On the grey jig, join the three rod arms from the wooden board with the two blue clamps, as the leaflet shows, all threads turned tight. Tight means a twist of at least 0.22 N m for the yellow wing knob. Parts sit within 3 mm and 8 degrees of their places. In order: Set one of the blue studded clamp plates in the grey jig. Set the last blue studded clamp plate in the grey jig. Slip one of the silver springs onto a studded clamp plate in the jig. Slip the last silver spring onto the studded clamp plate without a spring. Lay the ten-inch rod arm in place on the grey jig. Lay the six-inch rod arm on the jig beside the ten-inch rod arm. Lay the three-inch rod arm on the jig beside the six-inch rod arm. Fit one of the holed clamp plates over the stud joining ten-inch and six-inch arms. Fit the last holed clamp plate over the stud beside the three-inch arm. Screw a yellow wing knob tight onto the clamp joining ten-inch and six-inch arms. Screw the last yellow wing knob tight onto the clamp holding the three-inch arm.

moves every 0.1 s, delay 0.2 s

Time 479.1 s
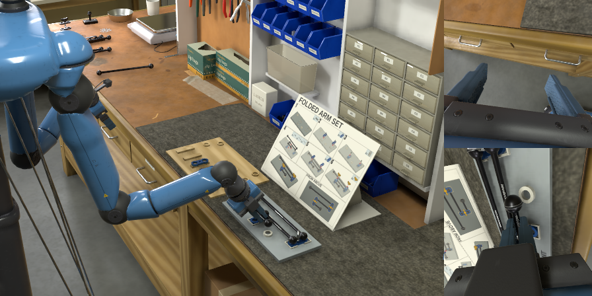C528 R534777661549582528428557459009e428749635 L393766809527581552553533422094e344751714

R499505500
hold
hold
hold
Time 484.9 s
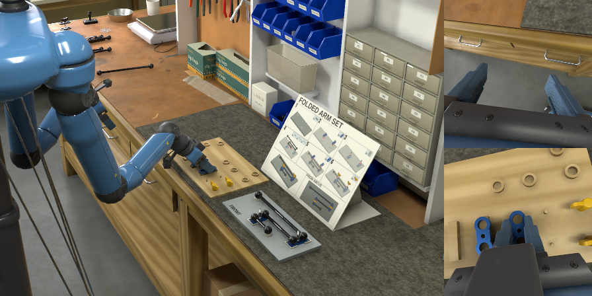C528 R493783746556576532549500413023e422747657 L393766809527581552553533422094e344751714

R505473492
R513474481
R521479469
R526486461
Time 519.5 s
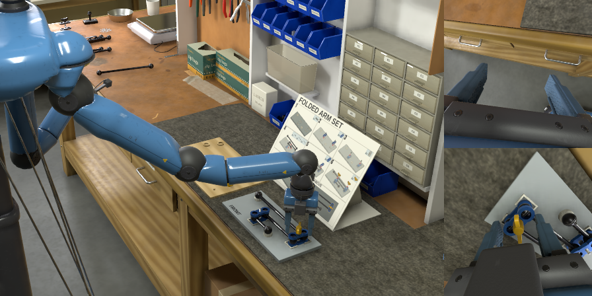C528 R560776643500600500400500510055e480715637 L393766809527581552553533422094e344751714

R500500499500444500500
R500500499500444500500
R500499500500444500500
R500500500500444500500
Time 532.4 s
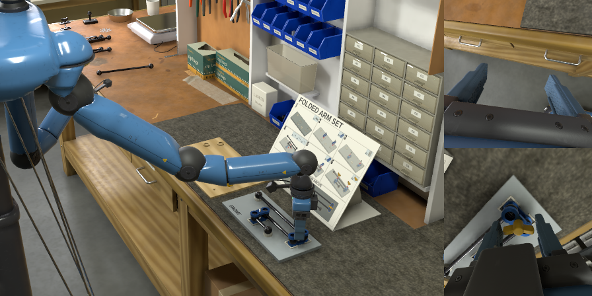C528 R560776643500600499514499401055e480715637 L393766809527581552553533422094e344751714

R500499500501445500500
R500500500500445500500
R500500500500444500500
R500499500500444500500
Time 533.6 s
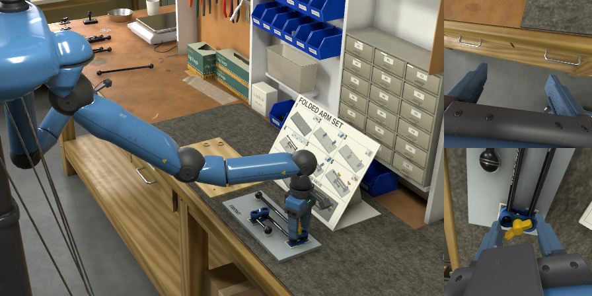C528 R560776643500600500551500586055e480716637 L393766809527581552553533422094e344751714

hold
R499500500500500500460
R499500500500500500490
R500500500500504500490
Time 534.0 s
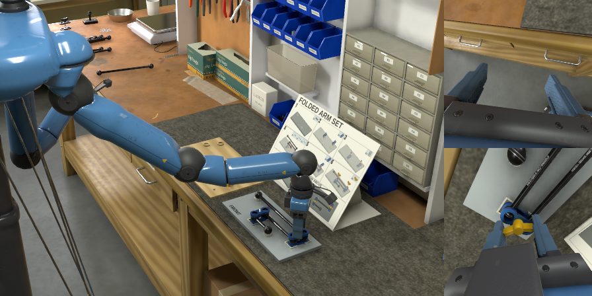C528 R560776643500600500525500597045e480716637 L393766809527581552553533422094e344751714

R500500500500524500490
R500500500500545500500
R500500500500554500500
R500500500500556500500
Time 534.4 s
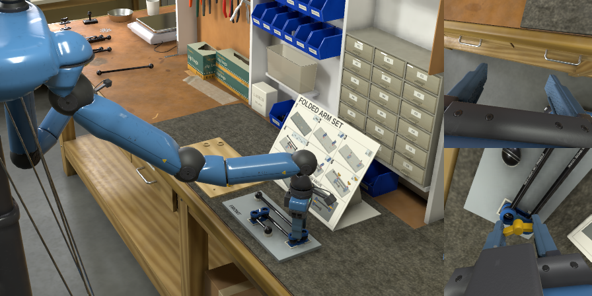C528 R560776643500600500548500588045e480716637 L393766809527581552553533422094e344751714

R500500500500556500500
R500500500500556500500
R500500500500556500500
R500500500500556501500
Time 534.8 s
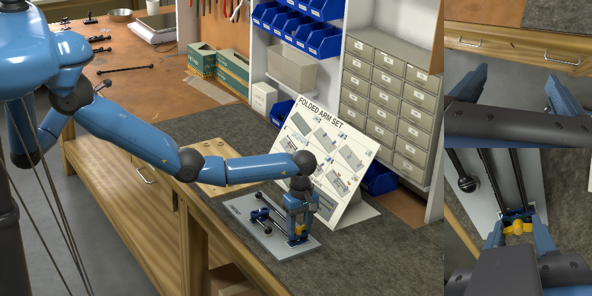C528 R560776643501600500595499532045e480716637 L393766809527581552553533422094e344751714

R500500500500556501500
R499500500500556500500
R499500500500556500500
R499500500500556501500
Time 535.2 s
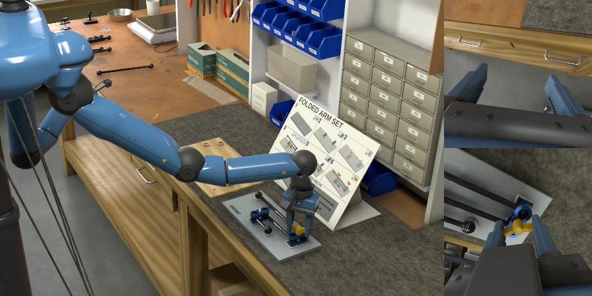C528 R560776643500600500586500449045e480715637 L393766809527581552553533422094e344751714

R500500500500556501500
R500500500500556501500
R499500500500556500500
R499500500500556500500
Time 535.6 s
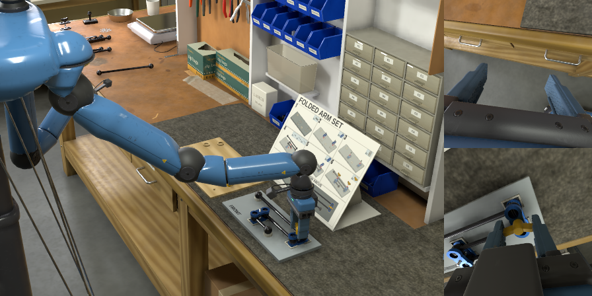C528 R560776643500600500518500402045e480715637 L393766809527581552553533422094e344751714

R500500500500556500500
R500500500500557500500
R500500500500556500500
R500500500500556500500
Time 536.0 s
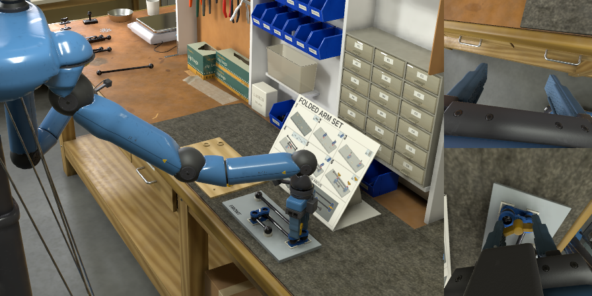C528 R560776643500600499430499429045e480715637 L393766809527581552553533422094e344751714

R500500500500556500500
R500500500500552500500
R500500500500532500500
R500500500500511500500
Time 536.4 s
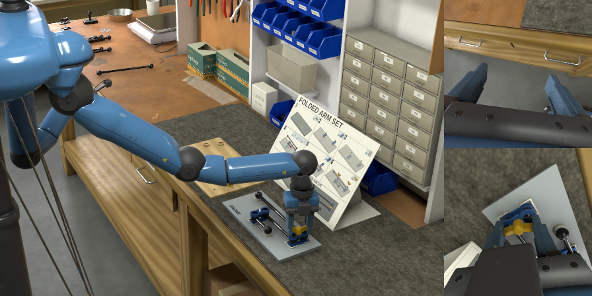C528 R560776643499600500400499506045e480715637 L393766809527581552553533422094e344751714

hold
hold
R500500500501500500510
hold
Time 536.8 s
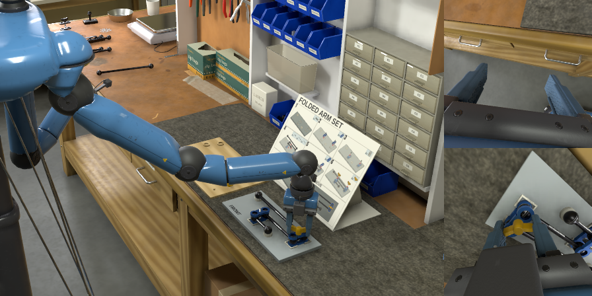C528 R560776643499600500403499525045e480715637 L393766809527581552553533422094e344751714

hold
hold
hold
hold
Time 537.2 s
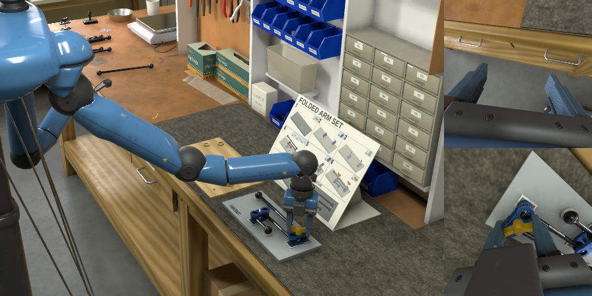C528 R560776643499600500403499525047e480715637 L393766809527581552553533422094e344751714

R500499500500487500500
R499499500500465499500
R499499500500449499500
R500500500500445500500
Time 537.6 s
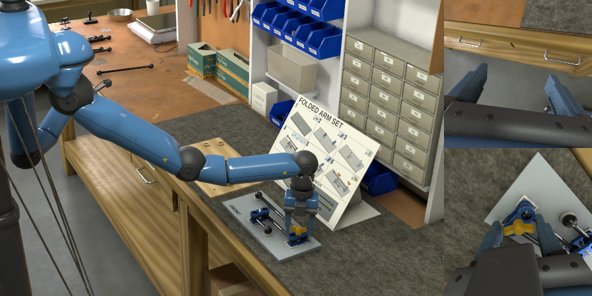C528 R560776643499600500400499509055e481715637 L393766809527581552553533422094e344751714

R500500500500444500500
R500500500500444500500
R500500500500444500500
R500500500500444500500
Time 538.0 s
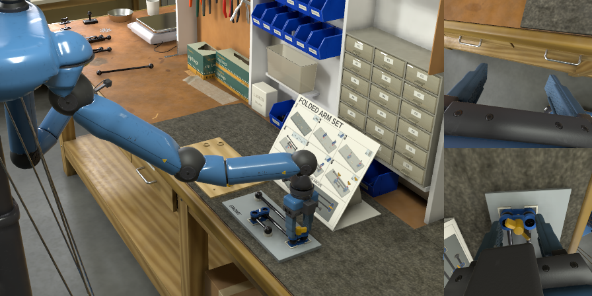C528 R560776643500600500427500432055e480715637 L393766809527581552553533422094e344751714

R499500500500444500500
R499500500500444500500
R500499500500444500500
R500499500500444500500
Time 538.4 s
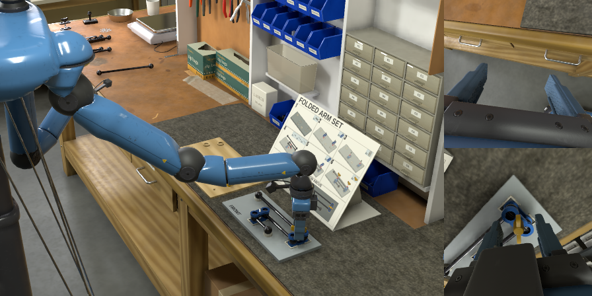C528 R560776643500600500503500400055e480716637 L393766809527581552553533422094e344751714

R500500500500444500500
R500500500500444500500
R500499500500445500500
R500499500500445500500
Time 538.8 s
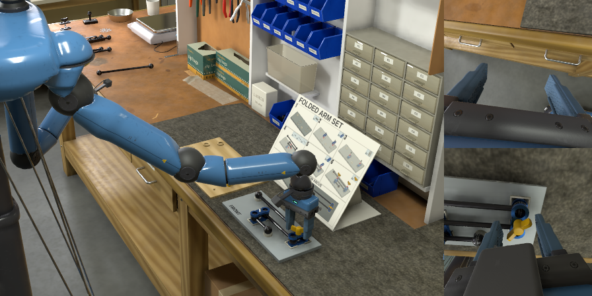C528 R560776643500600500584500446055e480716637 L393766809527581552553533422094e344751714

R500500500500444500500
R500500500500444500500
R500500500500444500500
R500500500501444500500
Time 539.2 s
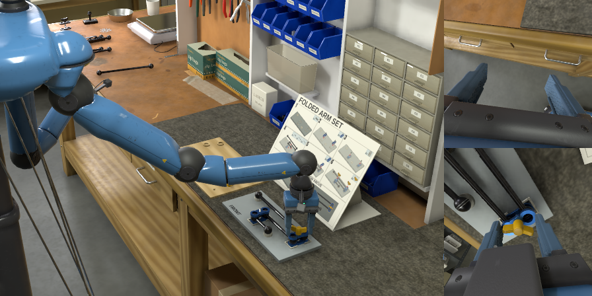C528 R560776643500600500598500517055e480715637 L393766809527581552553533422094e344751714

R499500500501444500469
R499499499500444500500
R500499499500457500460
R500500500500480499460
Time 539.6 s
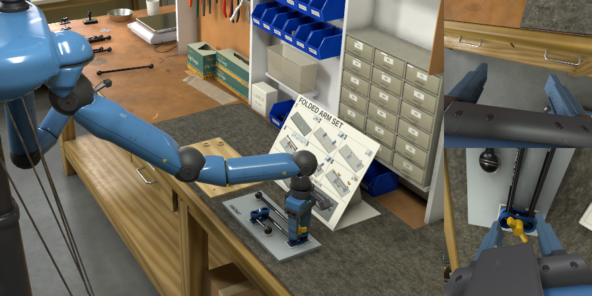C528 R560776643500600501551500586055e480715637 L393766809527581552553533422094e344751714

R500500500500495499462
hold
hold
hold
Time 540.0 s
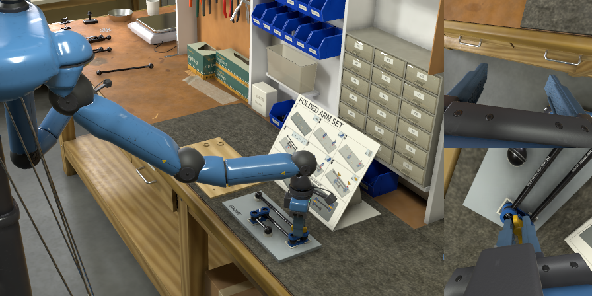C528 R560776643500600500525500597016e480716637 L393766809527581552553533422094e344751714

R500499500500511500500
R500499500500532500500
R500499500500545500500
R500499500500549500500
R500499500500550500500
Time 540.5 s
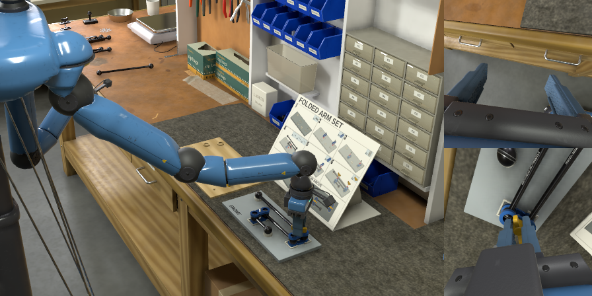C528 R560776643500600500546500589016e480716637 L393766809527581552553533422094e344751714

R499499500500550500500
R499499500500550500500
R499499500500549501500
R500499500500549501500
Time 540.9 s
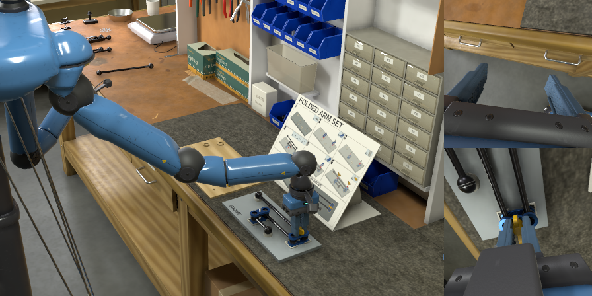C528 R560776643501600500594499533016e480716637 L393766809527581552553533422094e344751714

R499499500500550500500
R499499500500550500500
R499500500500550500500
R499500500500550501500
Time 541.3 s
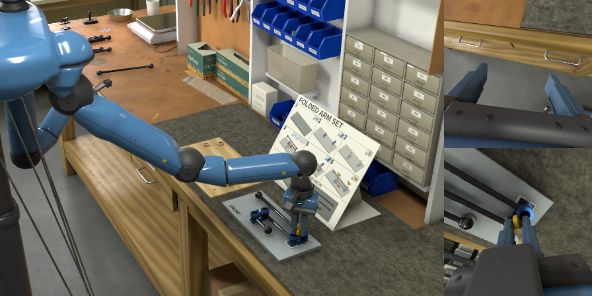C528 R560776643501600500591500460016e480716637 L393766809527581552553533422094e344751714

R499500500500550501500
R499499500500550500500
R499499500500550500500
R499499500500539500500
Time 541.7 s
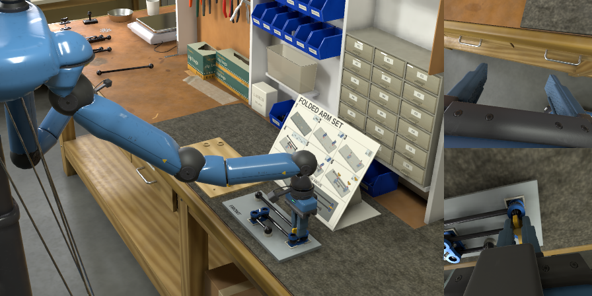C528 R560776643500600500530500405016e480716637 L393766809527581552553533422094e344751714

R499499500500519500500
hold
hold
hold
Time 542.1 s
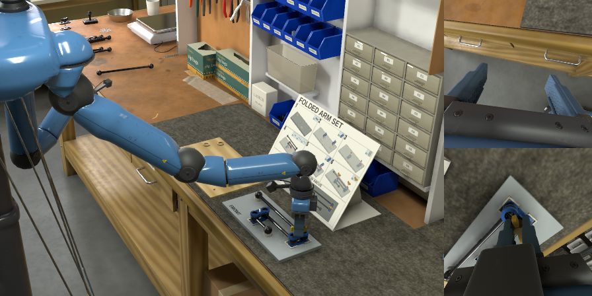C528 R560776643500600500486500401016e480716637 L393766809527581552553533422094e344751714

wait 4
R499498500500513500507
R499498500500526500500
R500498500500531500500
R500499500500531500500
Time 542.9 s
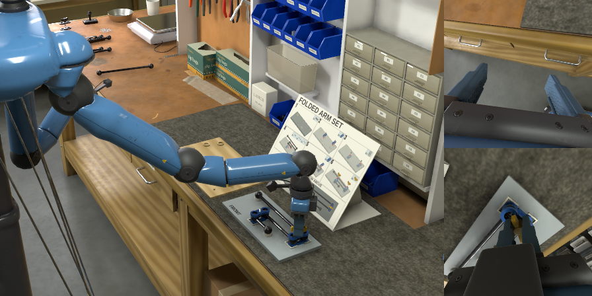C528 R560776643500600500472500404016e480716637 L393766809527581552553533422094e344751714

R500499500500531500500
R500499500500532500500
R500499500500532500500
R500499500499531500500
